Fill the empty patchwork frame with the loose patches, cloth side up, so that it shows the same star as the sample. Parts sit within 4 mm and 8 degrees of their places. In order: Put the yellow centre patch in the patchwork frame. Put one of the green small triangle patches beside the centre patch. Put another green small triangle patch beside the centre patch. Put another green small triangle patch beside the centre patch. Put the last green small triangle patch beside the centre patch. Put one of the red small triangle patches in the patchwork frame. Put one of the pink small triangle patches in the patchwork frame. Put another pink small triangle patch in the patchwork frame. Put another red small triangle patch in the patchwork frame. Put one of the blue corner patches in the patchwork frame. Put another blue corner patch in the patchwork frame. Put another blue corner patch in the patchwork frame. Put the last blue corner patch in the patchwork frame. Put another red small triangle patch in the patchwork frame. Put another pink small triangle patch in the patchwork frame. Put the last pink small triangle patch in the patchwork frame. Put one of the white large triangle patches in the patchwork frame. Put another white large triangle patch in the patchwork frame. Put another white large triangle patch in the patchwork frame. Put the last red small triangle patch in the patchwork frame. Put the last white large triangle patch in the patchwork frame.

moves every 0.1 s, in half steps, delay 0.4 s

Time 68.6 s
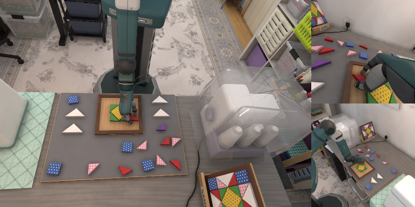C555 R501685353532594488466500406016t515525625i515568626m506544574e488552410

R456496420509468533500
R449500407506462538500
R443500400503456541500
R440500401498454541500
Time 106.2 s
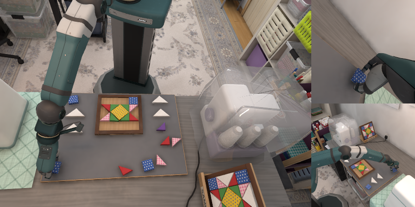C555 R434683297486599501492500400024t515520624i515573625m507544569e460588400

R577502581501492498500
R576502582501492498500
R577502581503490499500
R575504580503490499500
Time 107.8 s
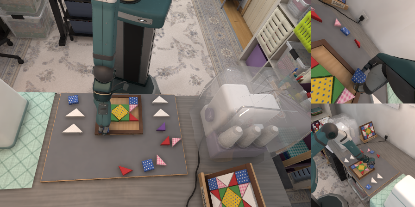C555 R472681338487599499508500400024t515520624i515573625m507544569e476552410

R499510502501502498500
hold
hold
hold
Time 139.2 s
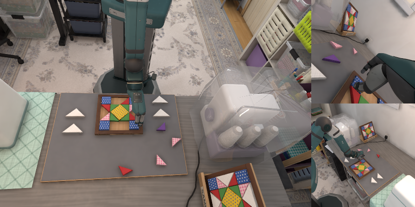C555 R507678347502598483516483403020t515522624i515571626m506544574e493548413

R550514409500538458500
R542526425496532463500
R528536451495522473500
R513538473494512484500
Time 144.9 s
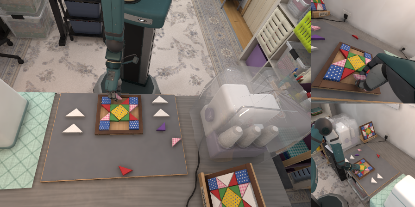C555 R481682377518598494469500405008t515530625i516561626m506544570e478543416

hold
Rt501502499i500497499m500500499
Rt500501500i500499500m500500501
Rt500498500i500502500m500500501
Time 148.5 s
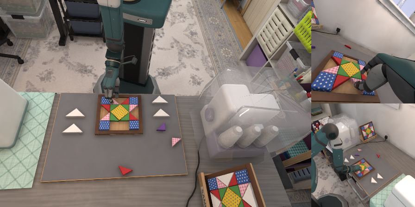C555 R479680373515593467468473409018t515524625i515570625m507544574e476553410

R614500432510438540500
R618500432505438540500
R619500435499438539500
R620502437495438539500
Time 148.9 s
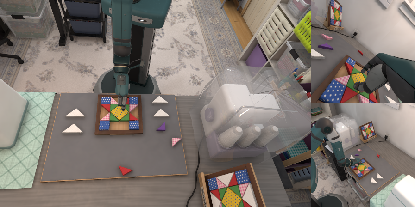C555 R493678363504597477501477403021t515522625i515571625m507544574e484546413

R620504437488438539500
R619506439482438538500
R612510445477442535500
R597520453472450531500
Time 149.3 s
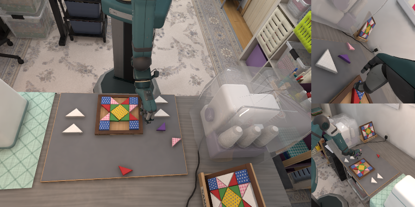C555 R516677349484596477550488414021t515522625i515572625m507544574e498547414

R573530466475462521500
R544538481482478514500
R521534492490488506500
R510518498
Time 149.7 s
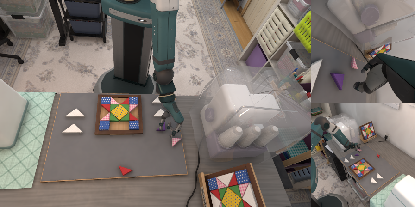C555 R539678335473585455583498445021t515522625i515572625m507544574e510555413

hold
hold
hold
R499518502501502498500t500507500i500496500
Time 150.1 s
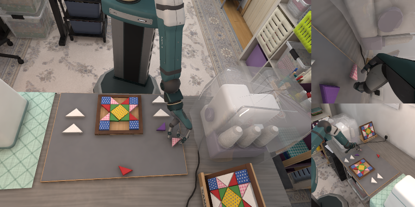C555 R547684330473577442591501458021t515522625i515572625m507544574e516565410

R499530502
R500524500t500507500i500495500
R500512500t500506500i500495500
Rt500505500i500495500
R500502500503500499500t500505500i500495500
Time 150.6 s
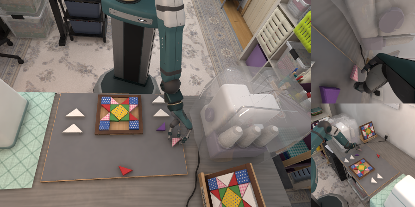C555 R548685330473577442591500458021t515522625i515571625m507544574e516566410

Rt500503499i500498499
R498502499503502499500t501504498i501496498m500500497
R499500497516514490500t501506498i501494499
R499498493531528481500m500500497
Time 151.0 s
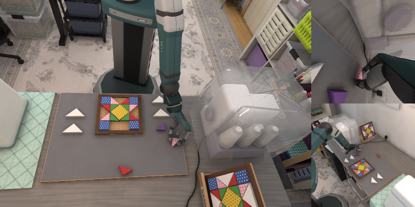C555 R548689331473577442591500458009t515531625i515566625m507544574e516569409

R500498491537538478500m500500497
R499498493536540475500
R498500495530542474500
R496500494526544473500
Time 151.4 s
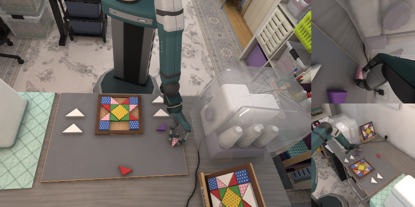C555 R548689331473581448589500454007t515532624i515564625m507544572e516568409

R494502493524546472500
R494502495520546472500
R495502497516546470500
R495502497515548469500
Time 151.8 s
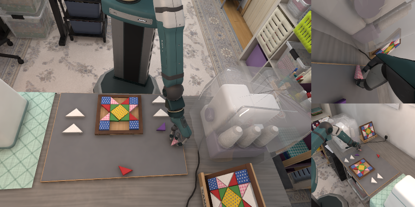C555 R548688330477594475574500433007t515532624i515564626m507544570e514568409

R493502497511548468500
R492502498509548467500
R493504501505546465500
R493504501503542466500m500500499
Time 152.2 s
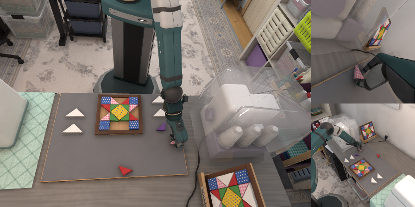C555 R547688330493600496547500412006t515533624i515563626m507544569e513568408

R495504502501526478500
R497500501
R500486500
R498468499
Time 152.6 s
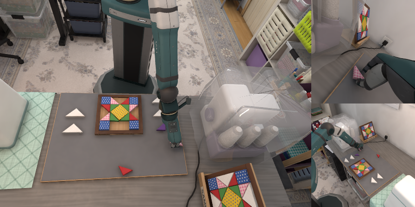C555 R547688330521598502509500400005t515533624i516562626m507544569e511568407

R495460502500500500500
R485462504500502500500
R461470508500506500500
R434476513500508500500
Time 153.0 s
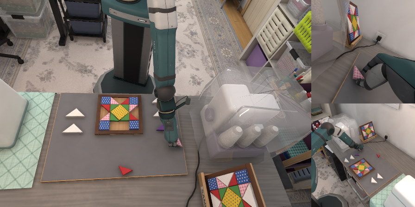C555 R547688330530595499497500400005t515534624i516562626m507544569e510567407

R410486522501512503500
R395498526501514503500
R389502525501516503500
R387502524501518503500
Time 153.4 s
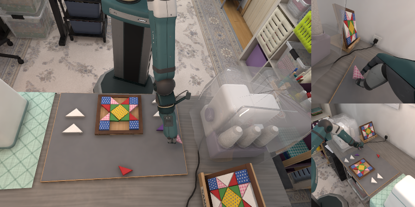C555 R543679331530595498495500400005t515534624i516562626m507544568e508559410

R386502526501520503500
R387504524501520503500
R397508522501518503500
R411514520501516503500
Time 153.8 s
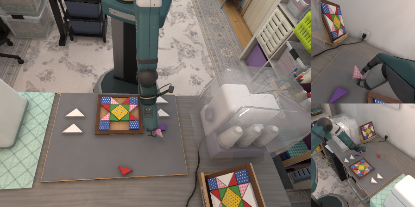C555 R525677335529596496486500401005t515534624i516562626m507544568e498552411

R436522514501512503500
R461526508
R480518504
R491508500500502500500
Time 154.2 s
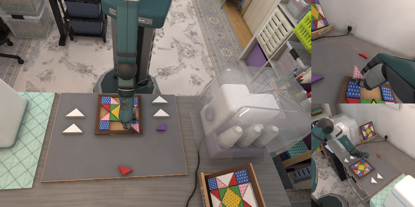C555 R499677341527596492471500404005t515534624i516562626m507544568e487549412

R496502500
hold
hold
R496502503
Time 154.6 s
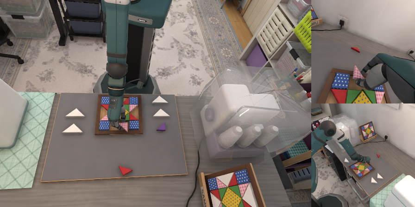C555 R490681343526596491466500406005t515534624i516562626m507544568e483551410

R496504505
R496508503
R499512502
R500516500
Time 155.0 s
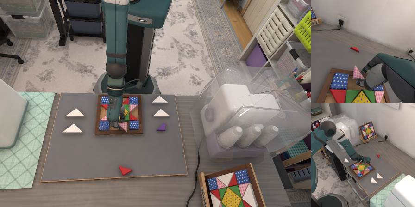C555 R489681343526596491465500406005t515534624i516562626m507544568e482551410

R500516500
hold
hold
hold
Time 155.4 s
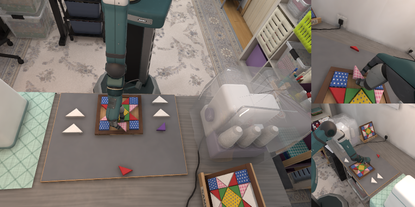C555 R489682343526596491465500406005t515534624i516562626m507544568e482552410

Rt500502500i500498500
Rt500501500i500499500
Rt500498500i500502500
Rt500497500i500503500
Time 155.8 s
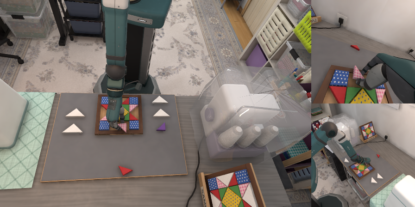C555 R489684343526596491465500406005t515534624i516562626m507544568e482553409

hold
Rt500498500m500500501
Rt500498500m500500502
Rm500499503
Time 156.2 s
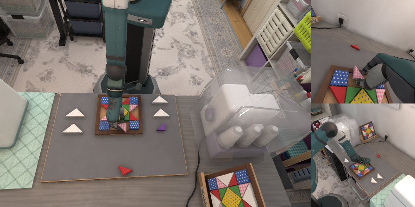C555 R489684343526596491465500406006t515533624i515563626m507544568e482553409

Rm499499503
Ri500499499m499500502
R501502498506498501500t500499500m500500502
R503500493517498501500
R504498486524500500500m500501502
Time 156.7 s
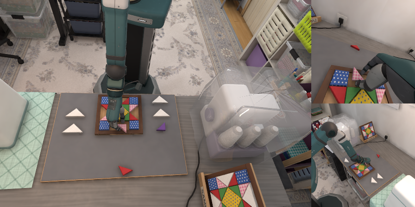C555 R489684343526596491465500406011t515529624i515566626m507543570e482553409

R504498486529500500500m500501501
R507498494522498499500
R510498507511498501500
R508500515
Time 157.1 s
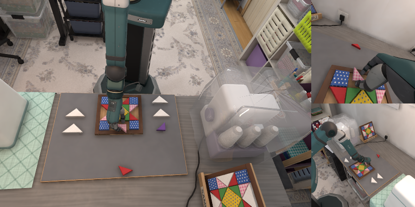C555 R489684343525597499466507406011t515528624i516565625m507543573e482553409

R508502517500498500500
R509504513506498501500
R511508510522498501500
R508508506524498500500
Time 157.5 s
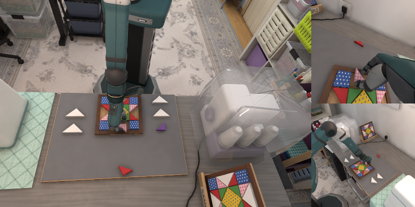C555 R490683343525596511467519408011t515528624i516565625m507544574e483552409

R505504504
hold
R501500503502500501500
R498494499
